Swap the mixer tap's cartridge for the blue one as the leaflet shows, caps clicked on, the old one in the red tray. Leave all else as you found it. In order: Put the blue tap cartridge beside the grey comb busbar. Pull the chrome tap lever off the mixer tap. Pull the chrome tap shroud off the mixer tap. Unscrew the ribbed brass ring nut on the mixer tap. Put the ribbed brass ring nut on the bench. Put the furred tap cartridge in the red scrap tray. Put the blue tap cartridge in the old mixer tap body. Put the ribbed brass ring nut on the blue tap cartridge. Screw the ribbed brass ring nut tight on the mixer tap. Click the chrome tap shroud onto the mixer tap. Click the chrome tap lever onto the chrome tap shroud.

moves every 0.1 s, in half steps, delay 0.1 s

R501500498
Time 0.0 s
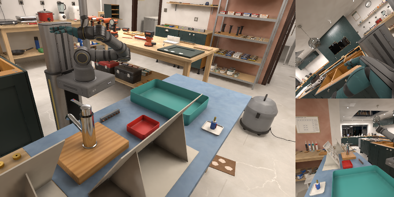C528 R385542487420506440440503580080t513490603i520589604m505590605e460584555

hold
Ri501500500
Rm501500500
Ri502500500m502500500
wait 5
R499500498
R498504493504502499500
R495512486509504498500e500486494
R496522476515508498500e498470491
R494534467522510495500e497458489
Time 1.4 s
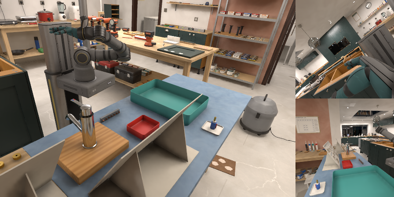C528 R384543486419508441441501581080t513490603i520589604m505590605e461583555

R495544457528512495500e494444484
R497554448533512494500e490434477
R505564441536510495500e483422471
R515572436541508494500e477416469
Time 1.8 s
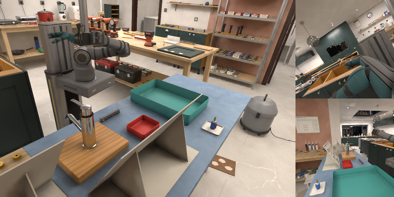C528 R383551479416519450447489584080t513490603i520589604m505590605e460575552

R526576432543502493500e469408467
R543576431541494492500e459404467
R561572433537486491500e448400468
R581564436532478488500e435398471
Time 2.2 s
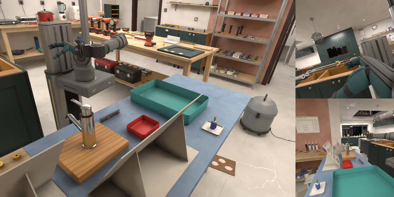C528 R388564468416533457447470580080t513490603i520589604m505590605e455560546

R600550443525470484500e425396472
R616536450520460478500e413398477
R632528460518446472500e403404485
R645534474524432465500e396414494
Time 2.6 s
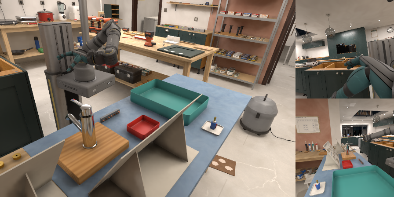C528 R405573459428547449432465564080t513490603i520589604m505590605e444544541

R659548494533414459500e394424503
R676562521542398459500e396436510
R692570555547384463500e397446514
R702566590546376467500e400456517
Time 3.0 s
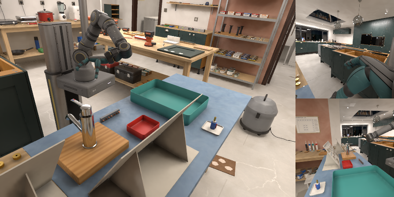C528 R438584459477573435403477508080t513490603i520589604m505590605e423529541

R698550622541372471500e402464518
R682528649531374475500
R661506666522380479500
R634490674513388483500
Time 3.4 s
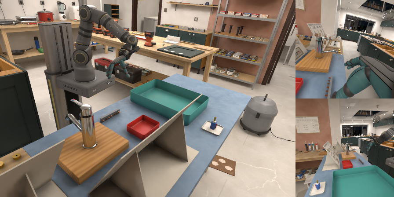C528 R471590482531583454421495439080t513490603i520589604m505590605e408523545

R607482669506398485500
R579478655501412488500e428496514
R555480636499426489500e440498515
R535482611498442493500
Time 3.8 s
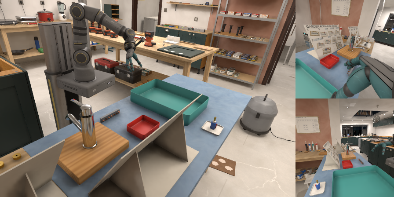C528 R486586507554581476458501409080t513490603i520589604m505590605e398522546

R523488585497456495500
R513492553499470498500
R507498527
hold
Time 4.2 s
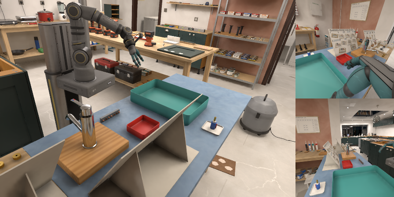C528 R490584522561579489483500402080t513490603i520589604m505590605e391522548

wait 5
R501500496
hold
hold
B502502498
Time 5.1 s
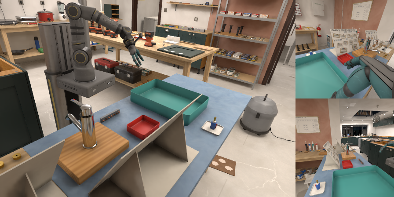C528 R490584522561579490483500401080t513490603i520589604m505590605e391522548

B510508493
B522517486
B534526478
B543532472
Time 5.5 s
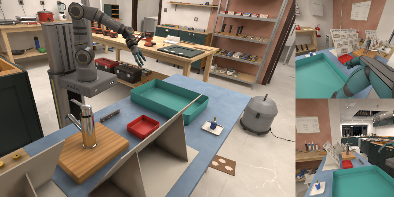C528 R496584520561579488481500402080t513490603i520589604m505590605e396522548

B548536468
B549537467
B547536469
B541531473
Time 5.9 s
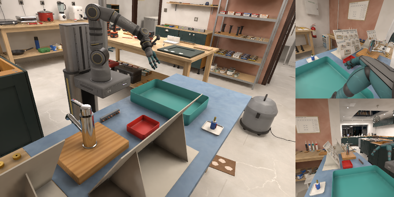C528 R517584514559579483472500404080t513490603i520589604m505590605e418522551

B531524479
B519514487
hold
hold
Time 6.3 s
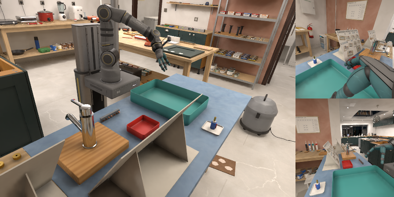C528 R529584509558579480467500406080t513490603i520589604m505590605e434522551

hold
R500500500
hold
hold
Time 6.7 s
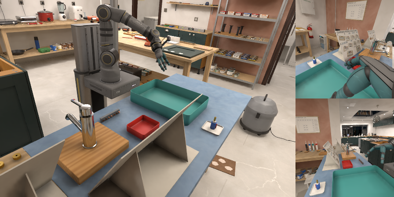C528 R528584509558579480467500406080t513490603i520589604m505590605e434522551

hold
R508504484t500504501i500493501m500496500
R517510465t500509501i500487501m500490500
R531518438500498500500t500511501i500486501m500488500
R542522418500496500500t500513500i500494500m500488500
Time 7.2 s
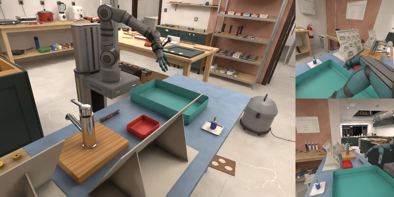C528 R530586505558579480467500405069t513497605i520577606m505581605e438522550

R551528402501492498500t500504500i500496500m500495500
R556532391501490498500t500505500m500495500
R557534385499488498500t500506500i500497500
R558534383499486498500t501519499i500492500m500491499
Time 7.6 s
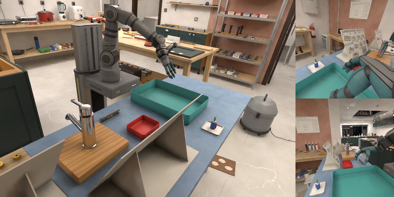C528 R538590490559579483471501404057t513504605i520574606m505575605e446522547

R558532383499484496500t500504500i500498500m500498500
R557532385499482496500t500496500i500501500m500501500
R558532383499482496500t499491500
R559534385499482496500m500502500
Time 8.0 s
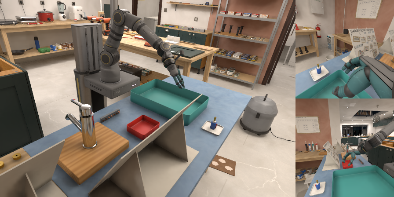C528 R549596469561578489482501402051t513508605i520572606m505572605e463528538

R561536386499482496500t500498500
R564540391497482495500
R569548396497484495500
R572556405497486495500
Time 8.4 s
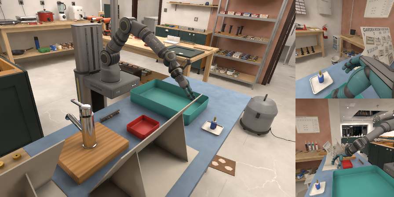C528 R560603451563577495492500400054t513506605i520572606m505573605e473538524

R574564424500490494500
R572566445
R562560469499496496500
R547550485
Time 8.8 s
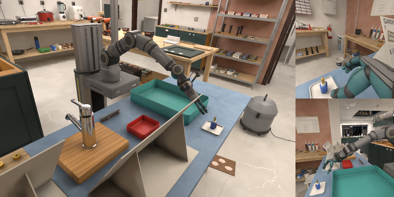C528 R572614441565576498496500400054t513506605i520572606m505573605e481554512

R528530495
R513514499
hold
hold
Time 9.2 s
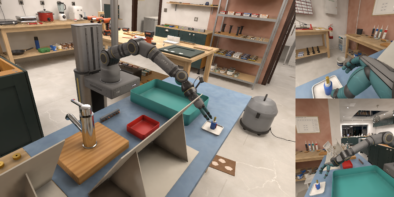C528 R576618440566575498497500400054t513506605i520572606m505573605e484559512

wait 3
R500498500
hold
hold
R508510500t500505500i500496500m500495500
R518522501
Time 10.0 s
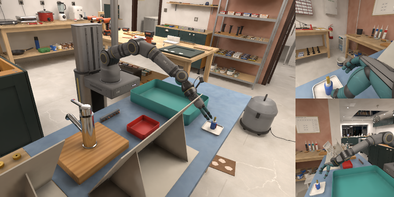C528 R576618441566575498497500400052t513507605i520572606m505572605e484559512

R533540500i500496500
R542548499t500510499i500496499m500495499
R542550499t500501500i500499500m500499500
R535542499
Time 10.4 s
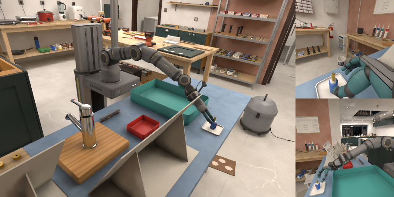C528 R582626441565576498497500400039t513515604i520567605m505566605e488569511

R527532501
R517522498500500500500
R511512499
hold
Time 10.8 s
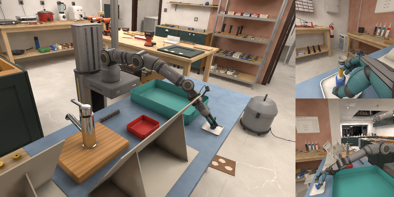C528 R586630441565576498497500400043t513512605i520568606m505567605e490577510

hold
hold
Rt500502500i500497500m500497500
Rt500508500i500492500m500492500
Rt500512500i500488500m500488500
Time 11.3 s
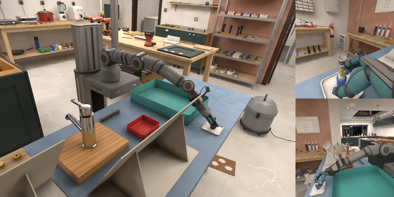C528 R586630441565576498497500400041t513512605i520566606m505566605e491579510

Rt500511500i500487500m500488500
Rt500510500i500494500m500495500
Rt500501500i500495500m500497500
Rt500506498i500497499m500497499
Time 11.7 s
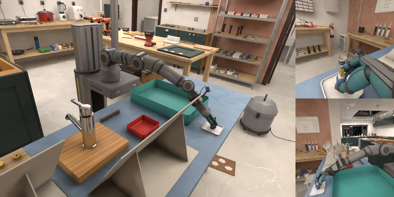C528 R586630441565576498497500400021t513522605i520555606m505556606e491579510

Rt501513496i499493498m500493497
R498498499t502519494i499492497m500491496
R498488499
R498472499t502519494i499490497m499490496
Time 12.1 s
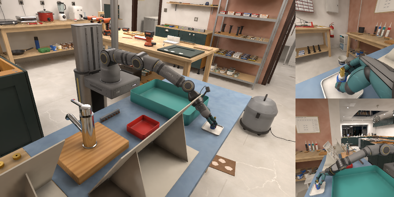C528 R586630441565576498497500400018t513523604i520553605m506555605e490579510

R498448499
R496426501i498491497
R483404502
R464392505
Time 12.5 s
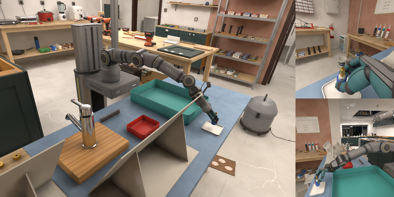C528 R586622441566576498497500400018t513523604i520553605m505555605e490575510

R434400508e441376505
R408422513e426368514
R382454515e419374524
R369478517502498501500e421386539
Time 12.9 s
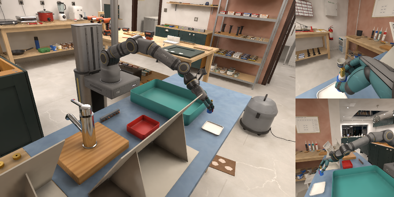C528 R573605442566575498497500400018t513523604i520553605m505554605e478551513

R359494517e426402545
R357500518e430418548
R355500518
R357502518501498502500
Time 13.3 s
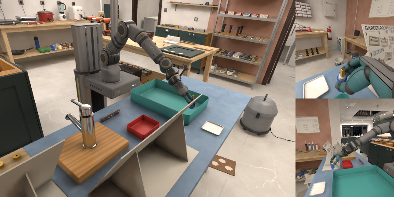C528 R552604445566575498497500400018t513523604i520553605m505554605e470538519

R357502518
R359504519
R359506519500498500500
R359508519500496500500
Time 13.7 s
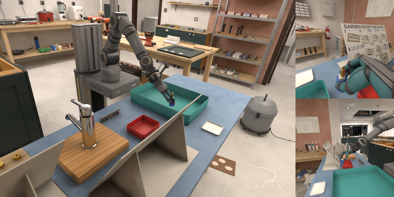C528 R528604447566575499498500400018t513523604i520553605m505554605e458529526

R359514517
R362524515
R366540513
R373556510501498502500
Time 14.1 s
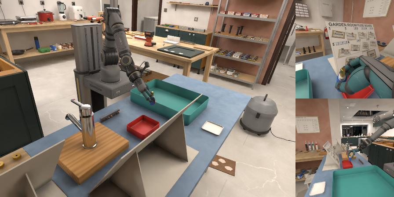C528 R505606450566575499499500400018t513523604i520553605m505554605e447525532

R381572504t501519494
R390582500
R403582497e505520443
R416574499e507524442
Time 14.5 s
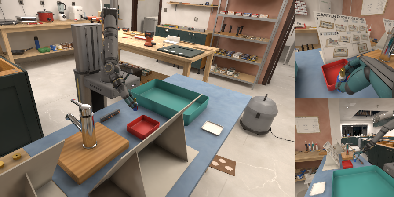C528 R483620451565576500500500400018t513523604i520553605m505554605e444526527

R436558500e504522452
R453542498
R473524499
hold
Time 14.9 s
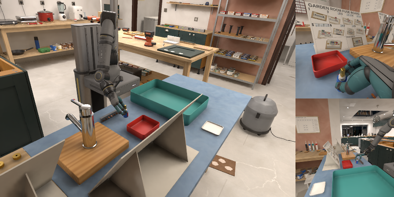C528 R474628451565576500500500400018t513523604i520553605m505554605e445529520

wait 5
R502500499
hold
hold
hold
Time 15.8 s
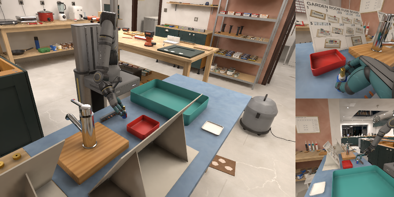C528 R474629451565576500500500400018t513523604i520553605m505554605e445530520

hold
R500504500
R500508500
R500512500
R501512498
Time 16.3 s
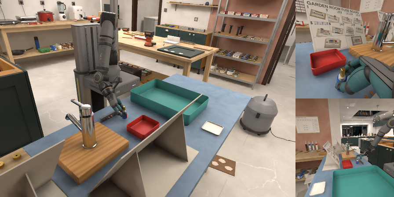C528 R474629451565576500500500400018t513523604i520553605m505554605e445530519

R501512498
R501512498
R502514501
R502514501t500519494
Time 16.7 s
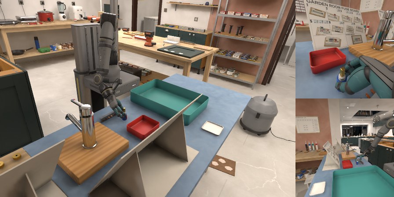C528 R474631451565576500500500400018t513523604i520553605m505554605e446531517

R500498500
hold
hold
hold
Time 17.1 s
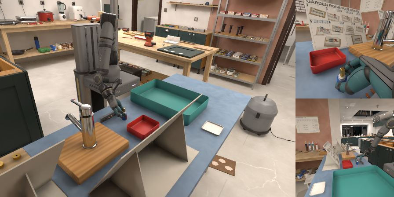C528 R474631451565576500500500400018t512523604i520553605m505554605e446531517

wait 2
Rt500515496i499494499m500493498
Rt500505499i500498500m500498500
Rt500499500i500501500m500501500
Rt500499500
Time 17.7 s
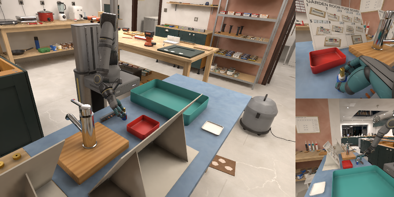C528 R474631451565576500500500400019t512523605i520553606m505555605e446531517

Rt500498500i500502500m500502500
Rt500498500i500502500m500502500
Rt500495500i500507500m500506500
Rt500490500i500512500m500511500
Rt500486500i500516500m500515500
Rt500486500i500515500m500514500
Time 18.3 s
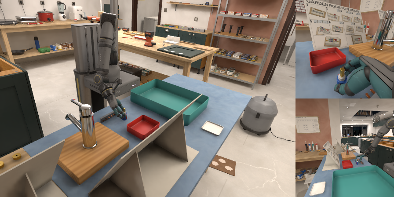C528 R474631451565576500500500400032t512517605i520561606m505562605e446531517

hold
hold
hold
hold
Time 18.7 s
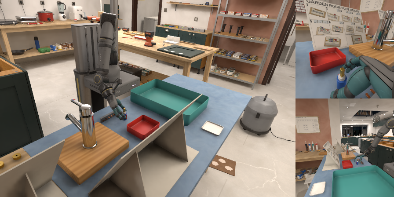C528 R474631451565576500500500400060t512503605i520576606m505575605e446531517

hold
R502498501
R502494501
R502480501
R501462498
R501434498
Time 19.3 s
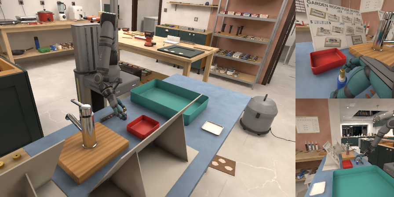C528 R474629451565576500500500400060t512502605i520576606m505575605e445530520

R500408500
R500390500
R500386500
R501402498
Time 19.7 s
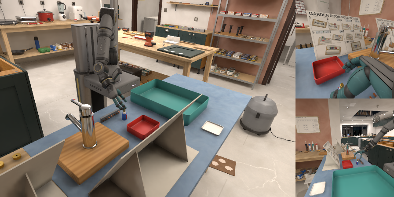C528 R474615451565576500500500400060t512502605i520576606m505575605e442525529

R501424498
R501454498
hold
hold
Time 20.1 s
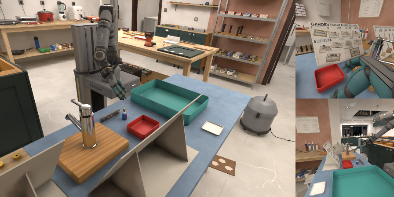C528 R474602451565576500500500400060t512502605i520576606m505575605e439523540

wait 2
R502500499
R512498495495496505500
R531494492486490515500
R557490486474484526500
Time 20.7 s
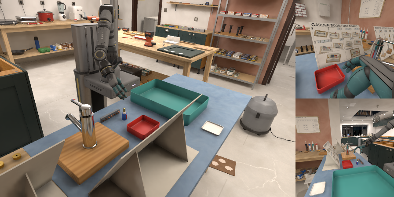C528 R475602450563577499502497400060t512502605i520576606m505575605e439523540

R584486487465476538500
R609480495456470549500
R631478514453464560500
R645476540453460570500
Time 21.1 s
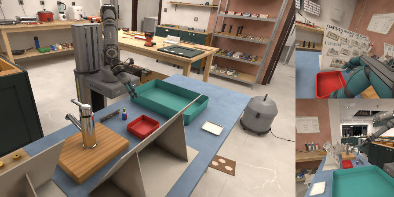C528 R488600449546588491518481403060t512502605i520576606m505575605e441523540

R636472556462470567500
R596456552483506543500
R549436535508556502500
R510420525521596468500
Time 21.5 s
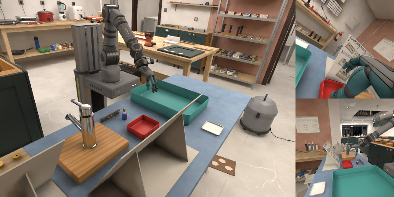C528 R507595456517596477535472411060t512502605i520576606m505575605e443522543

R492416529524612448500
R484420537520610445500
R480432544518600449500
R480442546515586458500e485500511
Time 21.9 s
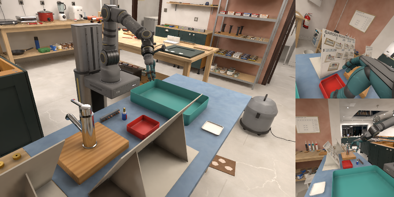C528 R507580463530592475464486408060t512502605i520576606m505575605e441522548

R481456542511570468500
R483468533508552477500
R489482520504532486500
hold
